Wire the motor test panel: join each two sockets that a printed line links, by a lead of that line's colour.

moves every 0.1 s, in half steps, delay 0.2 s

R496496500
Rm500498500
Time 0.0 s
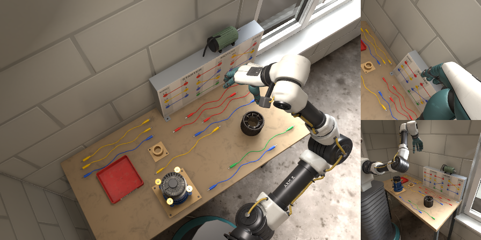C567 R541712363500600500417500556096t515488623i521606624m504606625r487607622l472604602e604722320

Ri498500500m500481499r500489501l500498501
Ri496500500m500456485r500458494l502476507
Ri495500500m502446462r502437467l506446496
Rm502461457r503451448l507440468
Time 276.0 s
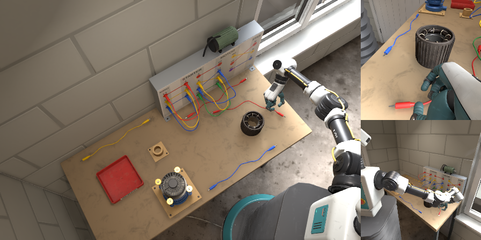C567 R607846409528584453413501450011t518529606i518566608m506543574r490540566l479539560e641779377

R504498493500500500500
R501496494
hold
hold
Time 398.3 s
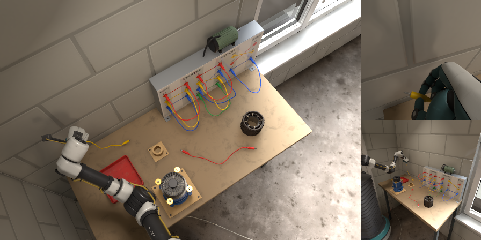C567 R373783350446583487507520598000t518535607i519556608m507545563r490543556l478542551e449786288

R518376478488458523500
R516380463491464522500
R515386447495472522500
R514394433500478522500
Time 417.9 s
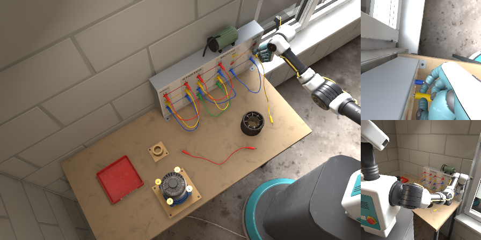C567 R578814470418557507558581513000t513538605i518557608m507545562r490543555l478542551e641780393

R496494504502498501500
R496494507504496502500
R494492513
R489490517
R487490522
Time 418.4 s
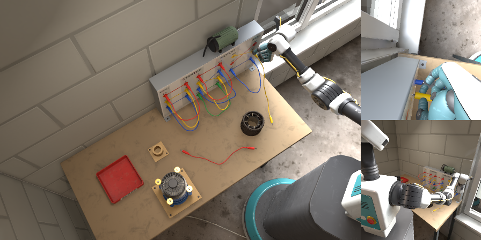C567 R578814470418557506557581514000t513538605i518557608m507545562r490543555l478542551e641780393

R485490526
R487488521504500502500
hold
hold
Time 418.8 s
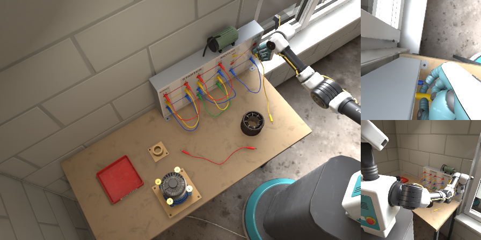C567 R577814472418557506557581514000t511539605i518558609m507545562r490543555l478542551e638777393

R490490515
R494492508
R499494502
R500494500
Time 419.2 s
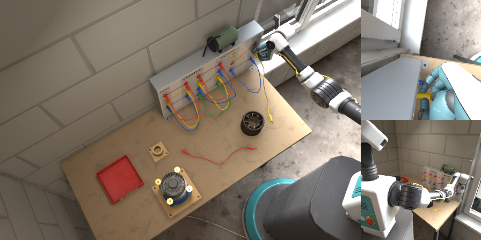C567 R577814472418557506557581514000t510539604i518558609m507545562r490543555l478542551e638776393

hold
hold
R497494501t508519487i505478484
Rt503507496i502491496
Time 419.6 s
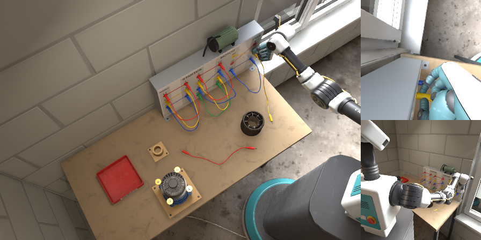C567 R577814472418556506557581515000t511539605i518558609m507545562r490543555l478542551e640779393

R498494499t500499500i500501500
R499494497t500497500i499503500
Rt500495501i499505500
R500496496t503490501i499507499m500499505r500498504l501499504
Rt504492501i499507499m500498507r500499503l500499503
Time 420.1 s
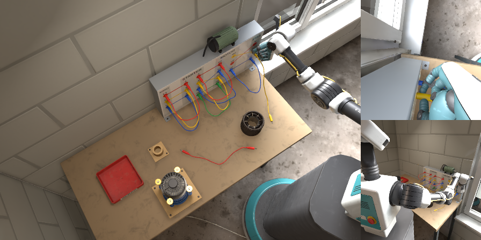C567 R577814472418556507557581515001t511537605i518561609m507545562r490543555l478542551e640779393

Rt505496501i500503499m500499508r500498506l501498505
R504496496i500499500m500500506l500499502
R507494495t502500500m500500502l500500502
R511492492i500499500m500500503r500500502l500500502
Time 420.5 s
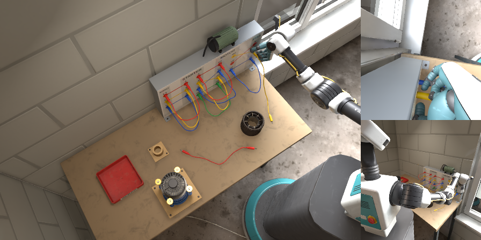C567 R577813472418556507557581516012t515529606i517567608m507543570r490541561l478540555e640780393

R521486486t501500500r500500502
R535480480r500500502
R547472470502500501500r500500502l501500502
R551466461504498500500r500500502
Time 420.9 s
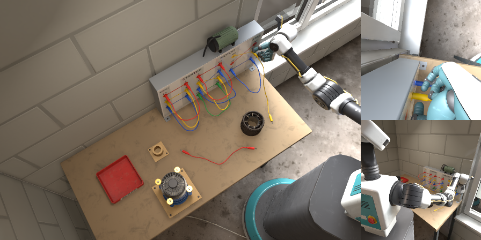C567 R580812470418556507557581515011t517529606i517566608m507543574r490540564l478540557e643782393

R551460447511494501500
R547454434518492500500
R541458418525492499500
R535468403533492496500
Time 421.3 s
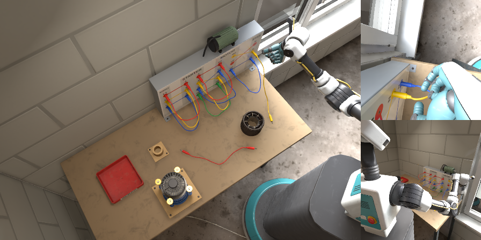C567 R590806462417556508556580521011t517529606i517566608m507543574r490540566l479539559e659789393

R526480395539496497500
R519492391544500497500
R513500399543502499500
R509502424534502499500
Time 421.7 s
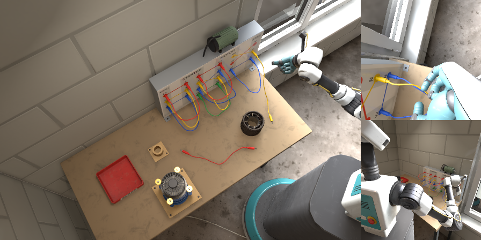C567 R597800444418554519557571541011t517529606i517566608m507543574r490540566l479540559e679797389

R504502453522502500500
R502500479
hold
hold
